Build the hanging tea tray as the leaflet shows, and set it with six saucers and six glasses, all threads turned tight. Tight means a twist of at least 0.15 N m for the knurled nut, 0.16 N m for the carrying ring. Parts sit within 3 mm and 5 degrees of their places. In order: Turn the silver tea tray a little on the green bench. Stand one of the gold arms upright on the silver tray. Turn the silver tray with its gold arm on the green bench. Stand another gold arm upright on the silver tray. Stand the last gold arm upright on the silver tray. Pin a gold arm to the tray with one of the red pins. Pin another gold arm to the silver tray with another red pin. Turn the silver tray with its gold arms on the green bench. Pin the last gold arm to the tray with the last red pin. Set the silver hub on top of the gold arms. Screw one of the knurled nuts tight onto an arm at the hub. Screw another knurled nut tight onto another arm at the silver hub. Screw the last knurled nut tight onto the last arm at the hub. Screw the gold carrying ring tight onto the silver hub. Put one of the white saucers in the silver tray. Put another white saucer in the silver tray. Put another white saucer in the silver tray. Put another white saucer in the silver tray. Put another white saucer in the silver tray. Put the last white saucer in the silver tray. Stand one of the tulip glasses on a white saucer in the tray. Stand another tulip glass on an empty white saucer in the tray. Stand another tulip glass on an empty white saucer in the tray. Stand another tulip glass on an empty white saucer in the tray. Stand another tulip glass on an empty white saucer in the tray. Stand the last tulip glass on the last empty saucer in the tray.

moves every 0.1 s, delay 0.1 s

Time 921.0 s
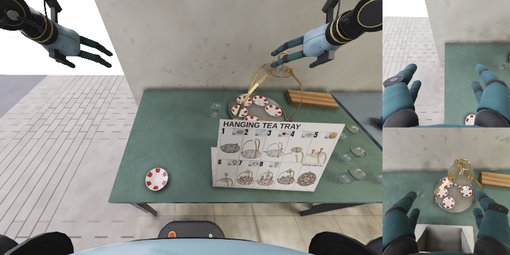C552 R585557359500576565600500501108t519438631i519562631m481562631r481438631e623529258 L420557358501577564600499500108t518562631i519438631m481441631r481559631e385535258 E500552

hold
hold
hold
hold
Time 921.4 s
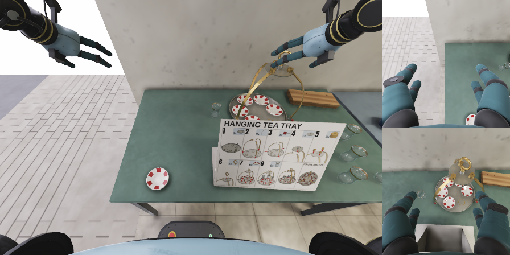C552 R584558359499576565600500501108t519438631i519562631m481562631r481438631e621529257 L420557358500577564600499500108t518562631i519438631m481441631r481559631e383535257 E500552

hold
hold
hold
R500500500
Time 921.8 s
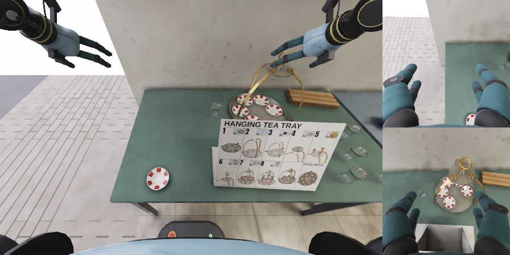C552 R584557359500576565600500501108t519438631i519562631m481562631r481438631e621529257 L420557357500577564600499500108t518562631i519438631m481441631r481559631e383535258 E500552

R494501501500499499500
R485503504499497498500
R472507507498495496500
R459512510497492494500
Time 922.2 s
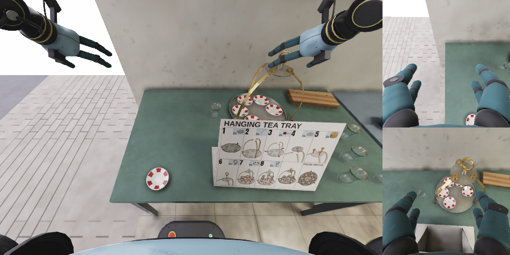C552 R581558360499577564600499502108t519438631i519562631m481562631r481438631e620528258 L420557357500577564600499500108t518562631i519438631m481441631r481559631e383535258 E500552

R446517508496487491500e474483530
R437523504495483489500e470483532
R433528495494480487500e469485531
R432532487493477487500e469489529
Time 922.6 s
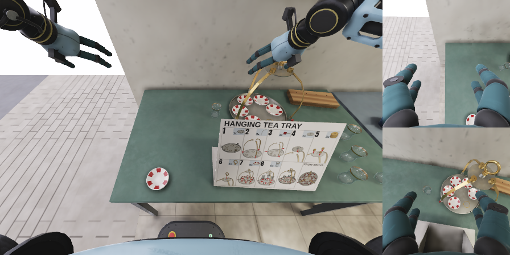C552 R564564362499580560598489517108t519438631i519562631m481562631r481438631e613523266 L420557357500577564600499500108t518562631i519438631m481441631r481559631e383535257 E500552

R434535479492475487500
R435537474492474487500
R437538469491473489500
R439538467491472490500e471500524
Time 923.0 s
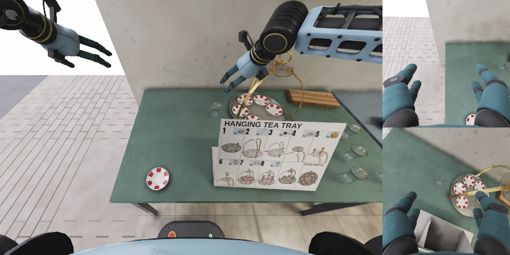C552 R543575356496585553587477543108t519438631i519562631m481562631r481438631e603520275 L420557357500577564600499500108t518562631i519438631m481441631r481559631e383535257 E500552

R441539465491471491500e472502523
R442539463491471492500e471505523
R443539461491470494500e471508522
R444539460491470496500
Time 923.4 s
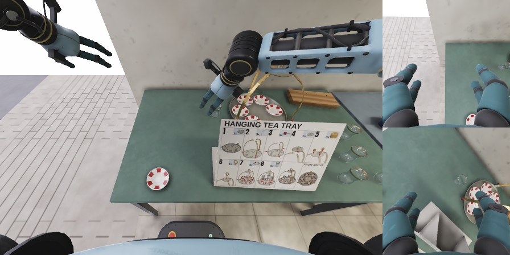C552 R523589345491590542566474571108t519438631i519562631m481562631r481438631e594520283 L420557357500577564600499500108t518562631i519438631m481441631r481559631e383535257 E500552

R445539459491470498500
R446539458491470499500
R447540457491470500500
R448540457492470502500e469524519
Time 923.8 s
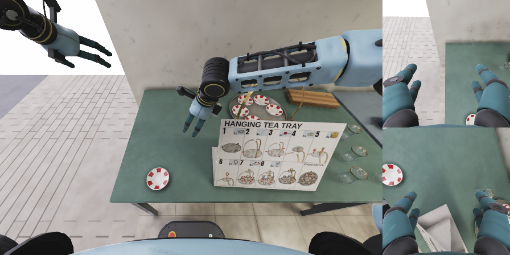C552 R507600333484594530542479588108t519438631i519562631m481562631r481438631e584524290 L420557357500577564600499500108t518562631i519438631m481441631r481559631e383535257 E500552

R448540457492470504500e469527518
R449539456492471505500e470530516
R450539455491471507500e469536515
R450540455491472508500
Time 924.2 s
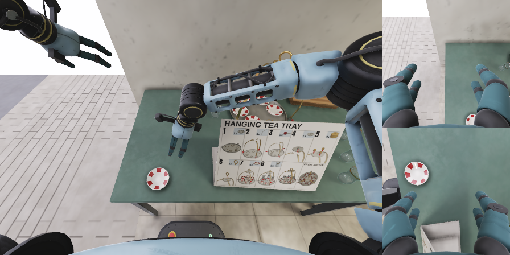C552 R490613319475596514510488599108t519438631i519562631m481562631r481438631e574532296 L420557357500577564600499500108t518562631i519438631m481441631r481559631e383535257 E500552

R453540456492473509500
R456540457493475510500
R463539463494479510500
R470538470495484508500
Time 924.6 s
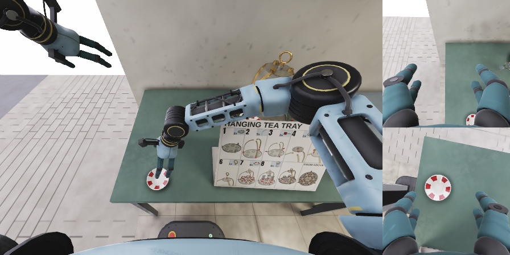C552 R472628302465594493477498597108t519438631i519562631m481562631r481438631e563545299 L420557357500577564600499500108t518562631i519438631m481441631r481559631e384535257 E500552

R480535480497490506500
R488531488498494504500e487525498
R495524494
R498517497
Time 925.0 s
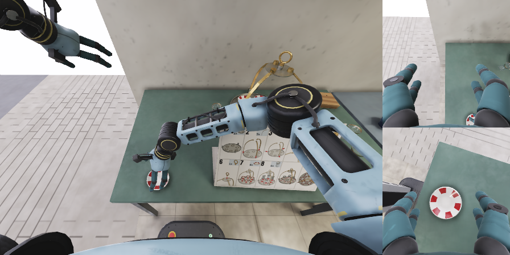C552 R465639295461591485465501594108t519438631i519562631m481562631r481438631e557557299 L420557357500577564600499500108t518562631i519438631m481441631r481559631e384535257 E500552

hold
hold
R501501499
hold
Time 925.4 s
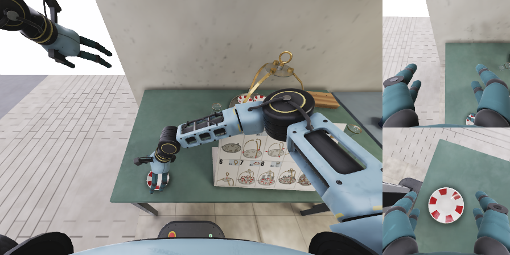C552 R465643295460591485465501594108t519438631i519562631m481562631r481438631e556560299 L420557357500577564600499500108t518562631i519438631m481441631r481559631e384535257 E500552

R501500499
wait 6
R502499500
hold
hold
hold
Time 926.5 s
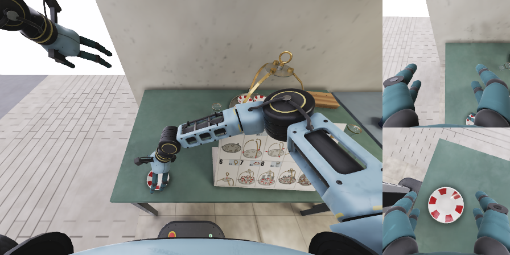C552 R465643295460591485465501594108t519438631i519562631m481562631r481438631e556560299 L420557357500577564600499500108t518562631i519438631m481441631r481559631e384535257 E500552

R501502499
R500505498
R499509498501500500500
R499513497
R498517497
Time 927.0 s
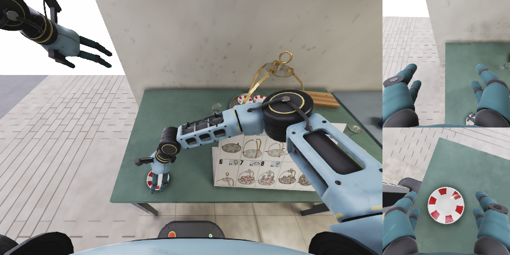C552 R465644295460591485465500594108t519438631i519562631m481562631r481438631e556561299 L420557357500577564600499500108t518562631i519438631m481441631r481559631e383535257 E500552

R498520497
R498519498
R499517498
R499513498
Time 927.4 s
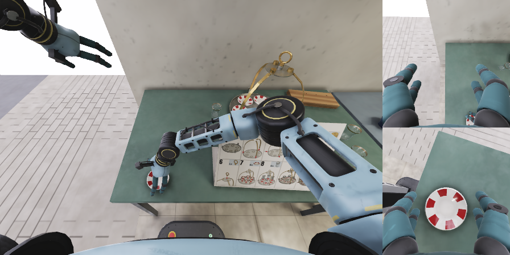C552 R464650295461591485465500594108t519438631i519562631m481562631r481438631e553565298 L420557357500577564600499500108t518562631i519438631m481441631r481559631e384535257 E500552

R500509498
hold
hold
hold
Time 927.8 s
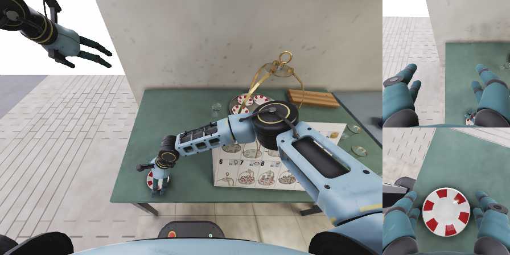C552 R464654294461591485465500594108t519438631i519562631m481562631r481438631e552567297 L420557357500577564600499500108t518562631i519438631m481441631r481559631e384535257 E500552

hold
Rm500493501r500507501
Rm500484504r500516504
Rm500484503r500516503
Rm500484502r500516502
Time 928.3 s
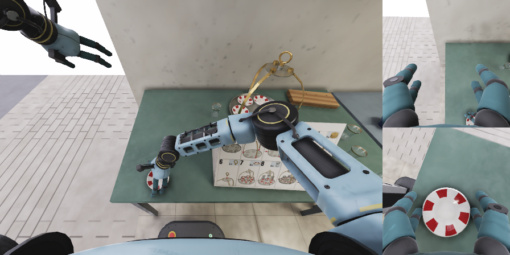C552 R464654294461591485465500594108t519438631i519562631m481557632r481443632e552567297 L420557357500577564600499500108t518562631i519438631m481441631r481559631e384535257 E500552

Rm500483502r500517502
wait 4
R500496499
R500492499
R500485499e501490502
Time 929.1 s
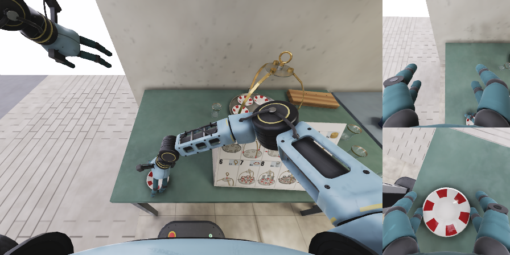C552 R463653294461591485465500594108t519438631i519562631m481553633r481447633e552567297 L420557357500577564600499500108t518562631i519438631m481441631r481559631e384535257 E500552

R500478499e502485503
R500471499e503481504
R501466500e505479504
R506461502
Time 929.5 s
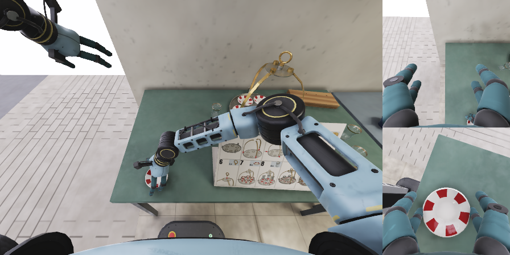C552 R463646294460591486465500594108t519438631i519562631m481553633r481447633e553562298 L420557357500577564600499500108t518562631i519438631m481441631r481559631e384535257 E500552

R514457506
R525453511
R535448517
R544445522e549473497
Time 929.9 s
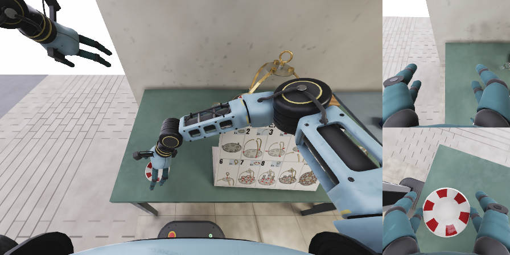C552 R468632297460591486465499594108t519438631i519562631m481553633r481447633e559554300 L420557357501577564600499500108t518562631i519438631m481441631r481559631e384535257 E500552

R550443525e552473493
R553441526e552475489
R555441527e552478485
R555440528e549481482
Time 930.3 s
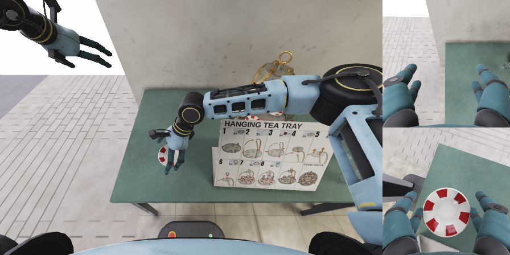C552 R481616304460591486465499594108t519438631i519562631m481553633r481447633e576545298 L420557357501577564600499500108t518562631i519438631m481441631r481559631e383535257 E500552

R556440528e544481480
R556440528
R556440527
R556441527
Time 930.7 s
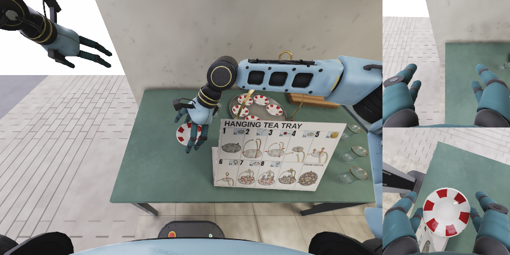C552 R498597314460591486465499594108t519438631i519562631m481553633r481447633e591539292 L420557357501577564600499500108t518562631i519438631m481441631r481559631e383535257 E500552

R556441528
R556440528
R555441527e511484487
R551445525
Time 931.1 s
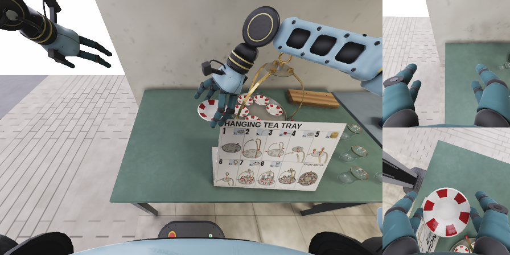C552 R518576324460591486465499594107t519438631i519562631m481553633r481447633e600535286 L420557357500577564600499500108t518562631i519438631m481441631r481559631e383535257 E500552

R545452522
R535463517
R526474511
R515484506
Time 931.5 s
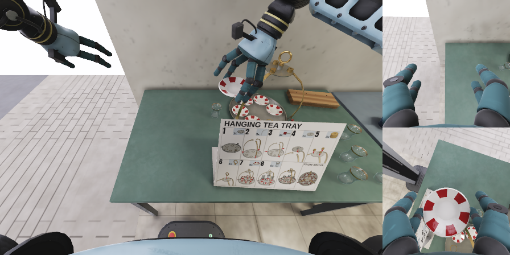C552 R531562331460590485465500594108t519438631i519562631m481553633r481447633e602531283 L420557357500577564600499500108t518562631i519438631m481441631r481559631e383535257 E500552

hold
hold
hold
R501500499
hold
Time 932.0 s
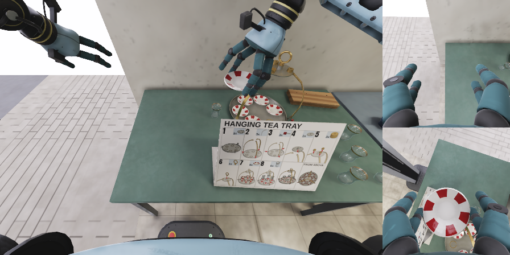C552 R534558333460591485465500594107t519438631i519562631m481553633r481447633e602530283 L420557357500577564600499500108t518562631i519438631m481441631r481559631e383535257 E500552

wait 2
B501494500
B503485500
B505474500
B507463499
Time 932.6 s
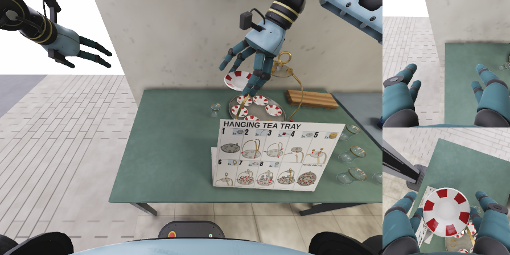C552 R535558333461591485465500594107t519438631i519562631m481553633r481447633e603530283 L420558357501577564600499500108t518562631i519438631m481441631r481559631e385535258 E500552

B509454499
B510446499
B511440499
B512435499
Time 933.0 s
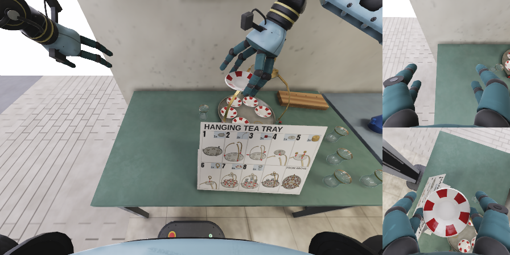C552 R535558333460591485465500594107t519438631i519562631m481553633r481447633e602530282 L420557357500577564600499500108t518562631i519438631m481441631r481559631e384535258 E500552

B513433499
B513433499
B513434499
B512437499
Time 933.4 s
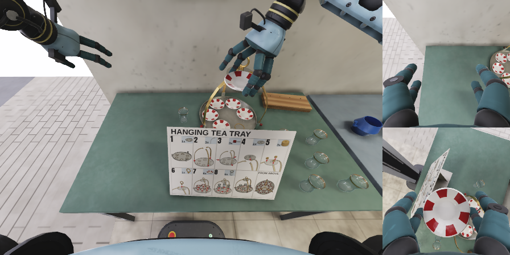C552 R534558333460591485465500594107t519438631i519562631m481553633r481447633e601530283 L420557357500577564600499500108t518562631i519438631m481441631r481559631e383535257 E500552

B511442499
B510449499
B509457499
B507466499
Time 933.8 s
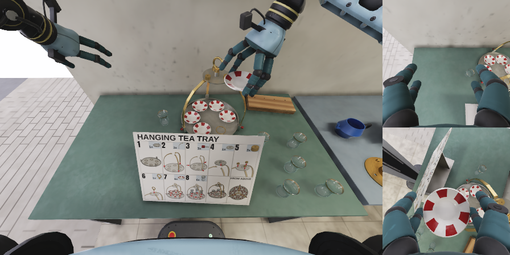C552 R534558332460591485465500594107t519438631i519562631m481553633r481447633e601530282 L419557357500577564600499500108t518562631i519438631m481441631r481559631e382535257 E500552

B504477500
B502488500
hold
hold
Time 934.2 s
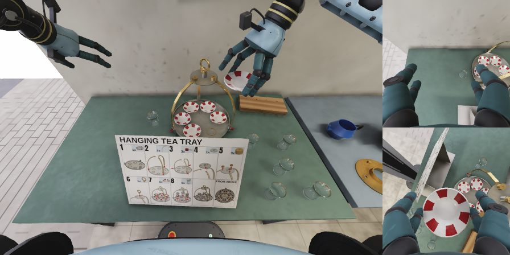C552 R534558332460590485465500594107t519438631i519562631m481553633r481447633e600530282 L419557357500577564600500500108t518562631i519438631m481441631r481559631e381535257 E500552

hold
hold
hold
hold
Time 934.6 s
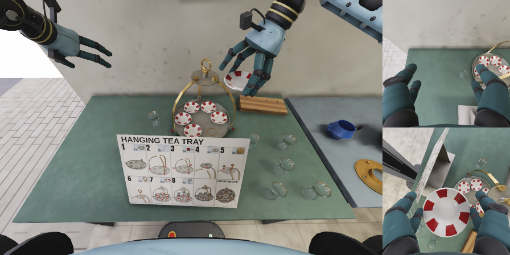C552 R535558333461591485465500594107t519438631i519562631m481553633r481447633e602530283 L420557357501577564600499500108t518562631i519438631m481441631r481559631e384535257 E500552

hold
hold
R501506501500503500500
R502514504500507500500
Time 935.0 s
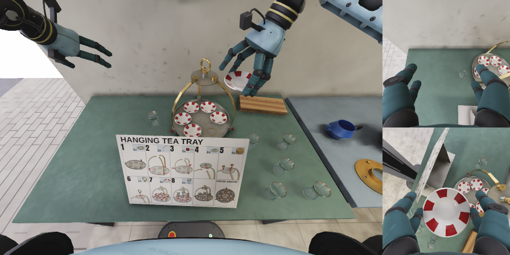C552 R534558333460591485465500594107t519438631i519562631m481553633r481447633e602530283 L420557357500577564600499500108t518562631i519438631m481441631r481559631e383535257 E500552

R503529509500515500500
R504542513500522500500
R502556515500530500500
R501566516500537500500e516519492
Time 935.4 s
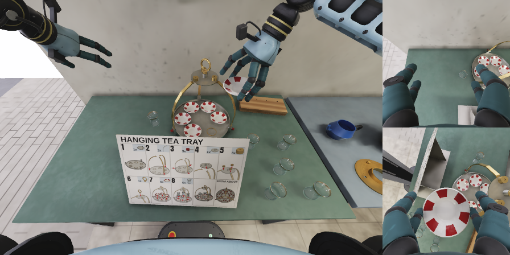C552 R535564335459591489474500597108t519438631i519562631m481553633r481447633e604533282 L420557357500577564600499500108t518562631i519438631m481441631r481559631e383535257 E500552

R497573513501541500500e514516492
R494576509501543500500
R492577503501542501500
R492578499501540501500
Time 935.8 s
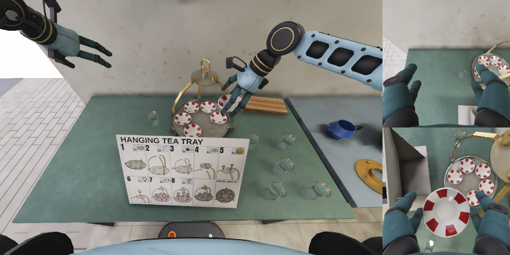C552 R534585341459591506514500599108t519438631i519562631m481553633r481447633e608539280 L420557357500577564600499500108t518562631i519438631m481441631r481559631e383535257 E500552

R494578496501538501500e497515506
R497578495501537501500
R500574497501534501500
R502569501501531500500
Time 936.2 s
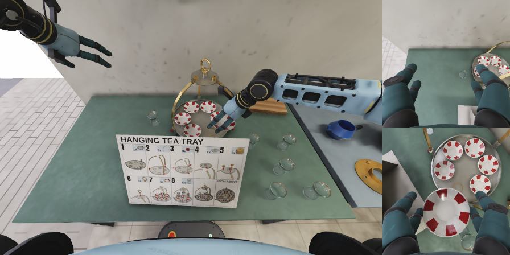C552 R532614342467591525560500580108t519438631i519562631m481553633r481447633e608544281 L420557357500577564600499500108t518562631i519438631m481441631r481559631e383535257 E500552

R502558509501525500500
R500546516501519500500e478519519
R496533523
R493523528501506500500
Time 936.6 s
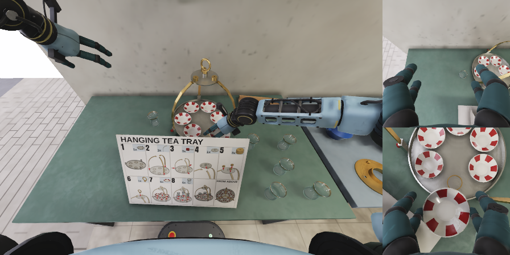C552 R533635344476591534581500558108t519438631i519562631m481553633r481447633e603551286 L420557357500577564600499500108t518562631i519438631m481441631r481559631e383535257 E500552

R491517532
R490514533
R491512531
R492510527
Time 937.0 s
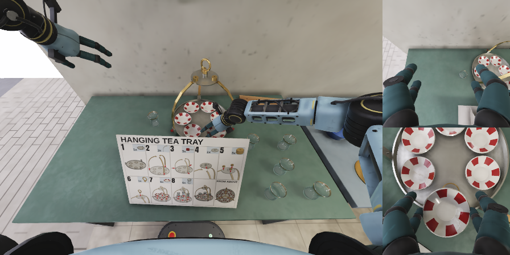C552 R531641352478591535584500554108t519438631i519562631m481553633r481447633e595556291 L420557357500577564600499500108t518562631i519438631m481441631r481559631e383535257 E500552

R494507521
R496504515
R498502508
hold
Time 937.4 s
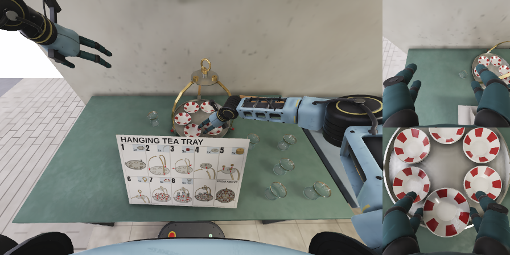C552 R528645362478591535584500554108t519438631i519562631m481553633r481447633e589559294 L420557357500577564600499500108t518562631i519438631m481441631r481559631e383535257 E500552

hold
hold
hold
hold
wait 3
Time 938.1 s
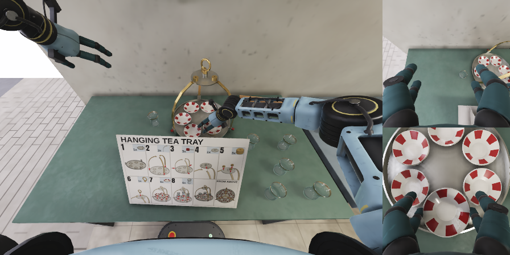C552 R528645363478591536584500554108t519438631i519562631m481553633r481447633e588560294 L420557357500577564600499500108t518562631i519438631m481441631r481559631e383535257 E500552

R501502499
R501505499
R501510499501500501500
R501514499e495507501
R502514499
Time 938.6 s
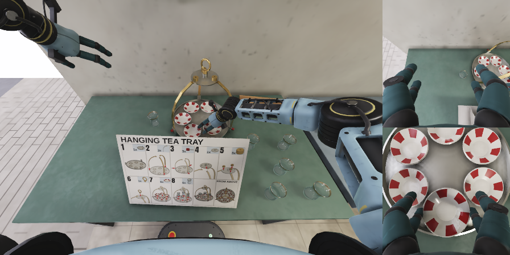C552 R528648363477591536584500554108t519438631i519562631m481553633r481447633e587561294 L420557357500577564600499500108t518562631i519438631m481441631r481559631e383535257 E500552

R501511499501500501500
R501506499
hold
R501501499
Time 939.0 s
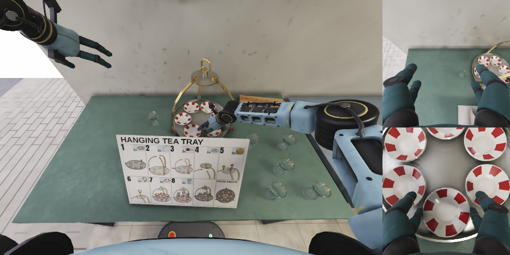C552 R528651363477590537584500554108t519438631i519562631m481553633r481447633e586563294 L420557357500577564600499500108t518562631i519438631m481441631r481559631e383535257 E500552

hold
hold
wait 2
R500501499
R500502499
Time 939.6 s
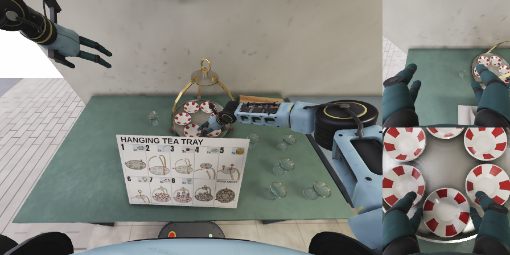C552 R528652363477590537584500554108t519438631i519562631m481553633r481447633e586563294 L420557357500577564600499500108t518562631i519438631m481441631r481559631e383535257 E500552

R499503499
R500503499
hold
hold
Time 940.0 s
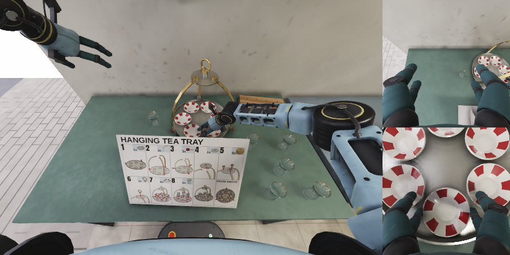C552 R528653363477590537584500554108t519438631i519562631m481553633r481447633e586564294 L420557357500577564600499500108t518562631i519438631m481441631r481559631e383535257 E500552

R501499499
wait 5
Rm500505500r500495500
R500499498
Rm500505500r500495500
Rm500505499r500495499
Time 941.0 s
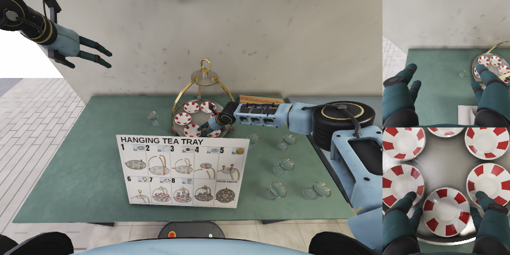C552 R528653363477590537584500554108t519438631i519562631m481557633r481443633e586564294 L420557357500577564600499500108t518562631i519438631m481441631r481559631e383535257 E500552

Rm500502499r500498499
R501500499
Rm500500499r500500499
Rm500500499
Rr500501499
Rm500500499
Rr500500499
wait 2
